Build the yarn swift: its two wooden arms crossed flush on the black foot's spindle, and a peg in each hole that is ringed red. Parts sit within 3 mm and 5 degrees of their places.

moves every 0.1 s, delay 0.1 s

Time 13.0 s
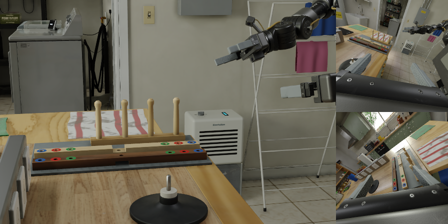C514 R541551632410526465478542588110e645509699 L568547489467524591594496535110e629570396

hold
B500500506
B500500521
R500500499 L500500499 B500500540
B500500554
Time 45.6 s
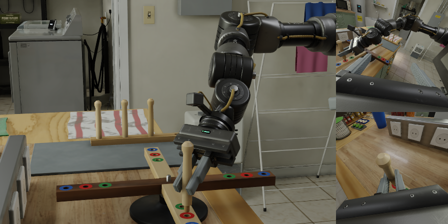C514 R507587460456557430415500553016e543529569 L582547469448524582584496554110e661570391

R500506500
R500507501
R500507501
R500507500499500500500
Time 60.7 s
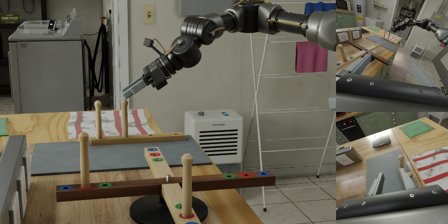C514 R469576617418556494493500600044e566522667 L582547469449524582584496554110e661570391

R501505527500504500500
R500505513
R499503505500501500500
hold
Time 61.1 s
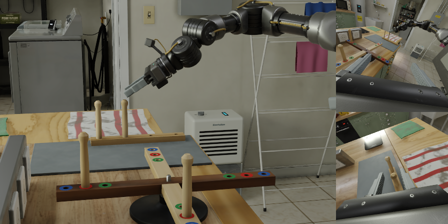C514 R469578627418557498498500600044e571524672 L582547469448524582584496554110e661570391

hold
R501500500
hold
hold
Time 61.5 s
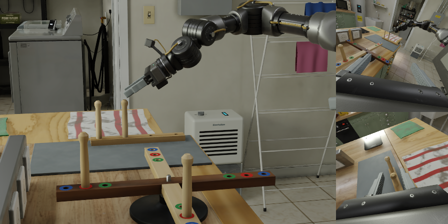C514 R469578627417556499499500600044e570524672 L582547469448524582584496554110e661570391

R498511500500500500490
R495523499
R493535500e492507493
R492540500e488509491
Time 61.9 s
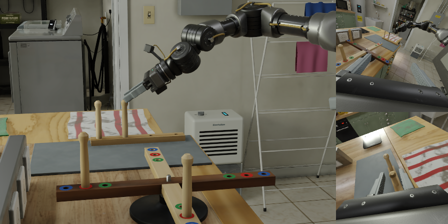C514 R468583627417556499499500600034e570526671 L582547469448524582584496554110e661570391

R492543500e487513490
R493541500e488517491
R494532500
R497523500
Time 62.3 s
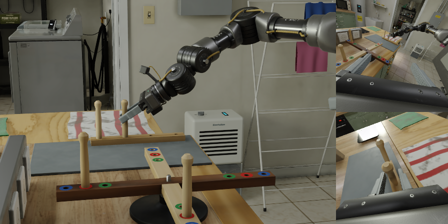C514 R465600627418557499499500600034e565530667 L582547469448524582584496554110e660570391

R499512500
R500504500
hold
R500500500501500500466
R500500500
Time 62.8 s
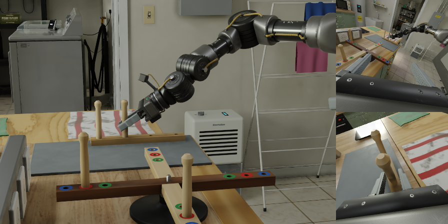C514 R464604627417556499499500600034e564533666 L582547469448524582584496554110e661570391

hold
hold
hold
hold
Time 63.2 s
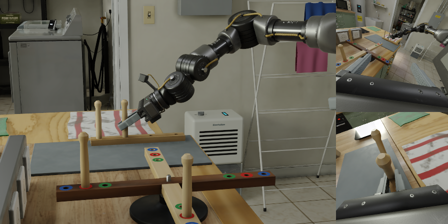C514 R464604627417556499499499600016e563533666 L582547469448524582584496554110e661570391

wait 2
R500487500
R501473499
R502457495499499500500
R504452488500498499500
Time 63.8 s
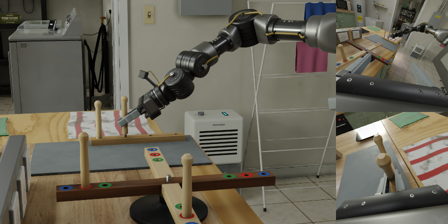C514 R464600627417556499499499600016e564532667 L582547469448524582584496554110e661570391

R507456478500496499500
R510466467500494500500e497482496
R513479455500492500500
R515489447500490500500
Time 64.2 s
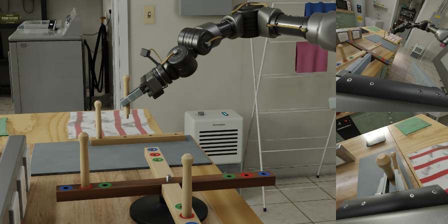C514 R467583619418557495493500600016e566525668 L582547469448524582584496554110e661570391

R517496442500489500500
R518499441500489500500
R519500440500489500500e482494478
R519500440500489500500e482493476
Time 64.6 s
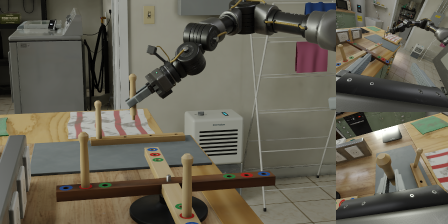C514 R473580598419557483480500598016e561522662 L582547469448524582584496554110e661570391

R519500440500489500500e482493474
R519500440500489500500
R519500441500489500500
R519501442500489500500
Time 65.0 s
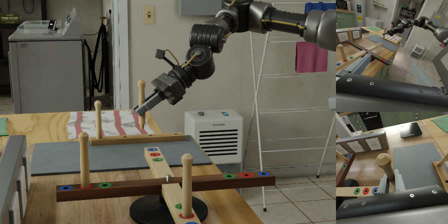C514 R480580574422556472466500594016e553520652 L582547469448524582584496554110e661570391

R517504445499489500500e483499469
R515507451499491500500
R511513465500493500500
R507516480500496500500
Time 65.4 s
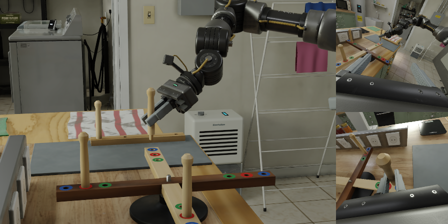C514 R487582552427556461453500588016e547520640 L582547469448524582584496554110e661570391

R503513493
R502507498
hold
hold
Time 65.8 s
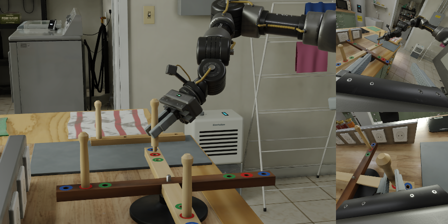C514 R489587547428556459450500587016e545523636 L582547469448524582584496554110e661570391

hold
hold
hold
R499502500
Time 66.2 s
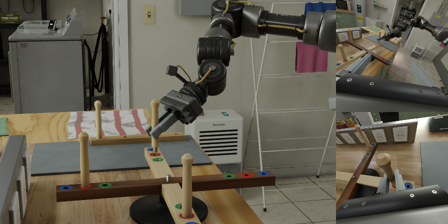C514 R489587547428556459450500587016e545523636 L582547469448524582584496554110e661570391

R500504500
R500506499
R500506500
R500507500
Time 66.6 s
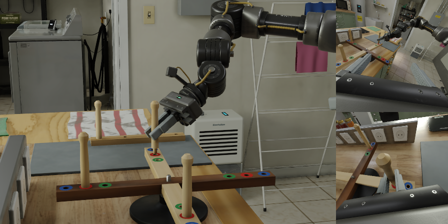C514 R489588547428556459450500587016e545524636 L582547469448524582584496554110e661570391

R500507501
R501508500
R500507500
R501506499
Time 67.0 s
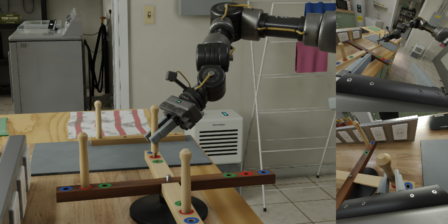C514 R489590547428556459450500587016e545526636 L582547469448524582584496554110e661570391

hold
hold
hold
hold
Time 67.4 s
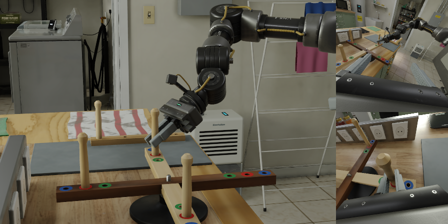C514 R489592547428556459450500587016e544527636 L582547469448524582584496554110e661570391

hold
hold
hold
hold
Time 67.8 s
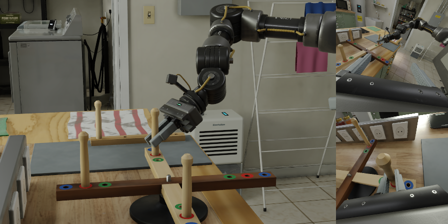C514 R489592547428556459450500587016e544527636 L582547469448524582584496554110e661570391

hold
R500500500500500500529
hold
hold
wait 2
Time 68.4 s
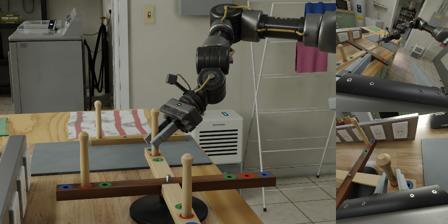C514 R489592547428556459450500587031e544527636 L582547469448524582584496554110e661570391

hold
hold
hold
R511495507
R521491514
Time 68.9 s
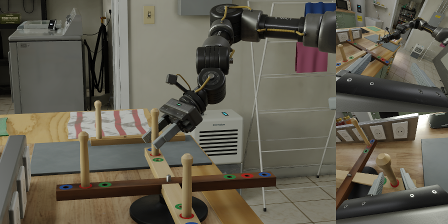C514 R489592547429556459450500587045e544527636 L582547469448524582584496554110e661570391

R527487521
R524487525500501500500e513489524
R509487530500503500500e513490524
R493490534500506500500e514492523
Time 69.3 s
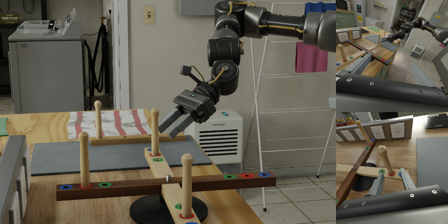C514 R499587555428556459451500587045e548524644 L582547469448524582584496554110e661570391

R477492541500508500500
R467492547500509500500
R461492551500510499500
R461492551500510499500
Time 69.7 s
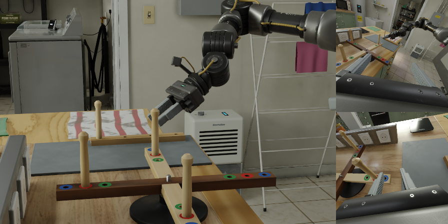C514 R489584572424556467460500592045e554523654 L582547469448524582584496554110e661570391

R461491550501510500500e510497513
R462491550501510500500e508496510
R462491550500510500500e508497509
R462492551500510500500
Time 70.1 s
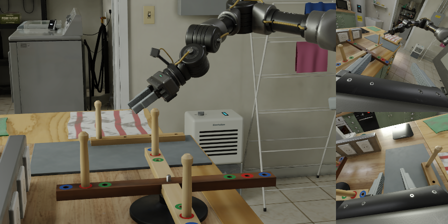C514 R474580591421557478473500596045e559522660 L582547469448524582584496554110e661570391

R462491551500510500500
R462491550500510500500
R465493547500510500500
R467495543500509500500
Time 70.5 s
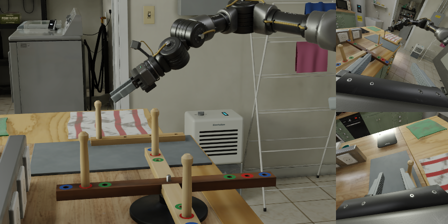C514 R459577611419557488486500599045e560522661 L582547469448524582584496554110e661570391

R475499534501507500500e494499493
R483504523501505500500e495498493
R492505511e497500496
R497504504
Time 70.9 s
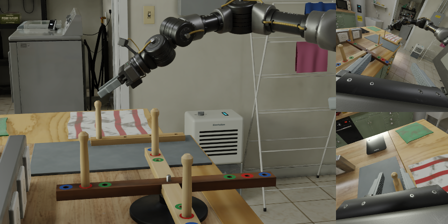C514 R450577623418558495494500600045e559522659 L582547469448524582584496554110e661570391

hold
hold
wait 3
R500500499
hold
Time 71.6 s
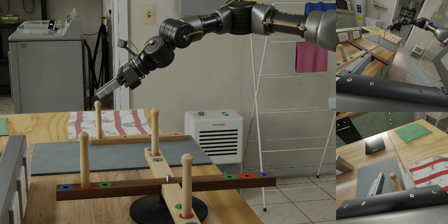C514 R449578624418557496495500600045e558522659 L582547469448524582584496554110e661570391

hold
hold
R498510500500500500490
R496522499
R494535499
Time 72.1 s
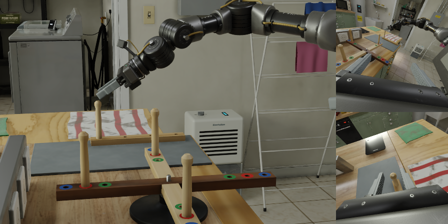C514 R449579624418557496495500600045e558523658 L582547469448524582584496554110e661570391

R492540499
R492543500
R492540499
R494532499
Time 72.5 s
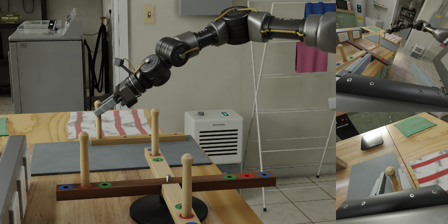C514 R446594623418558496495500600035e554530655 L582547469448524582584496554110e661570391

R496522499
R499511500
hold
hold
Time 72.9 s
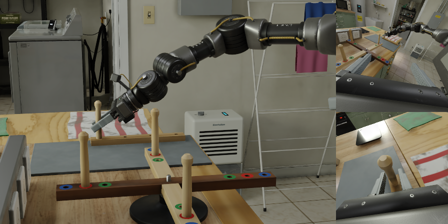C514 R444604623418557496495500600035e552536651 L582547469448524582584496554110e661570391

R500500500500501500466
hold
hold
hold
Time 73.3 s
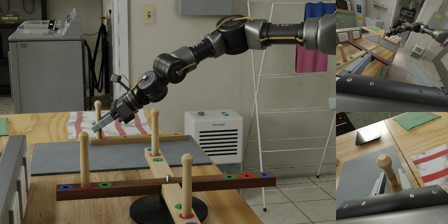C514 R444604623418557497496500600035e552536651 L582547469448524582584496554110e661570391

hold
hold
hold
hold
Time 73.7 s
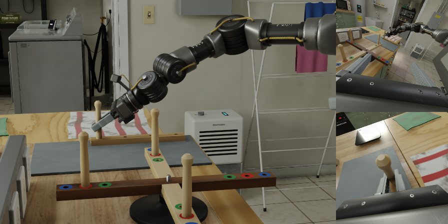C514 R444604623418557497496500600016e552536651 L582547469448524582584496554110e661570391

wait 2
R500487500
R501472499499499500500
R504456495499498500500e505474509
R509451490500497500500
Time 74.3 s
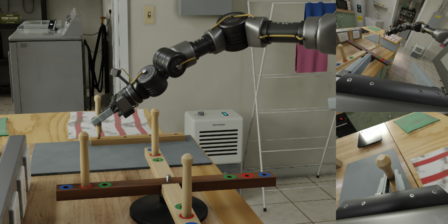C514 R444597623418557496495500600015e553534652 L582547469448524582584496554110e661570391

R516455481500494500500
R523467473500492500500
R531480462500488500500
R536490455500486500500
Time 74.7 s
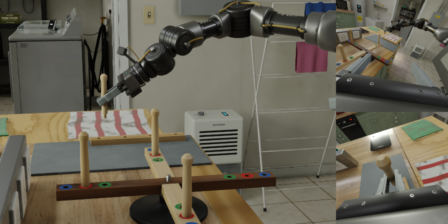C514 R451582614419557489486500599015e557524657 L582547469448524582584496554110e661570391

R540497451500484499500
R541499450500484499500e504496505
R542500449500484500500e503495503
R542501449500484500500
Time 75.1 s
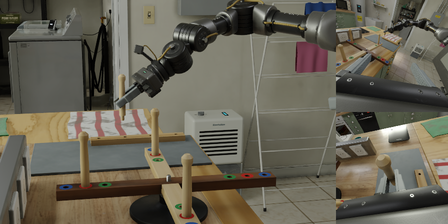C514 R467580596423557473467500594015e560523661 L582547469449524582584496554110e661570391

R542501450500484500500
R541500450499484499500
R542500450499484499500
R543501450500484500500
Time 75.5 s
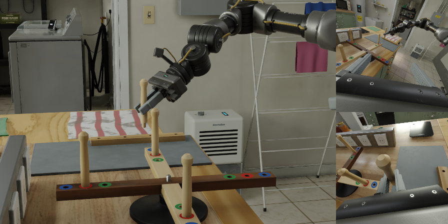C514 R483580576430557457448500585015e560522661 L582547469448524582584496554110e661570391

R543501450500484500500e491497488
R542500451500484500500e490495486
R541499451500485500500e487495481
R543500451500484500500e486497479
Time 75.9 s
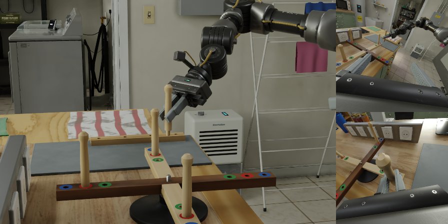C514 R500580557441557444431500572015e556521656 L582547469448524582584496554110e661570391

R543500451500484499500e485497476
R543500451500484499500e485497475
R543500452500485500500e484497471
R543500452499485500500e484498468
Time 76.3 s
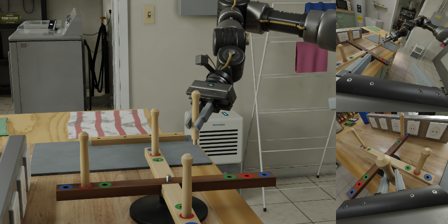C514 R517580538454558432417500556015e551520647 L582547469448524582584496554110e661570391

R544500452499484500500
R543501453500484500500
R540504456500485500500
R536508461500487500500
